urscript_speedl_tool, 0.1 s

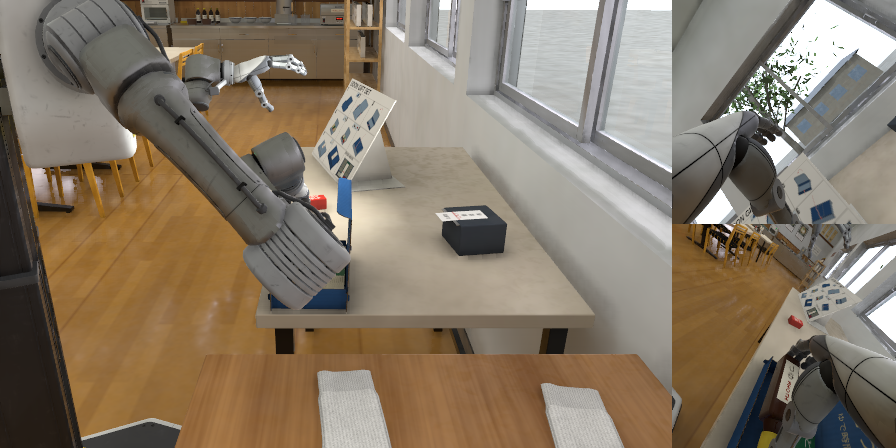R -97 482 1090, 3 100 5, 10 -5 99, 104, tips 7 -24 127, 25 124 127, 7 125 127, -11 121 127. L -133 271 1584, 74 64 20, -66 75 3, 104, tips 8 17 129, 24 -120 130, 7 -120 131, -11 -121 127. Base. Camera 573, 0 39 92, 100 0 0

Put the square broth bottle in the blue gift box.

speedl(in_tool([0.001, -0.013, 0.013, 0.03, 0.01, 0.01]), a=5) # right
rq_move(0) # right
set_thumb([0.000, 0.000, 0.000]) # right
set_index([0.000, 0.000, 0.000]) # right
set_middle([0.000, 0.000, 0.000]) # right
set_ring([0.000, 0.000, 0.000]) # right
speedl(in_tool([0.000, 0.000, 0.000, 0.00, 0.00, 0.00]), a=5) # left
rq_move(0) # left
set_thumb([0.000, 0.000, 0.000]) # left
set_index([0.000, 0.000, 0.000]) # left
set_middle([0.000, 0.000, 0.000]) # left
set_ring([0.000, 0.000, 0.000]) # left
set_base([0.000, 0.000, 0.00])
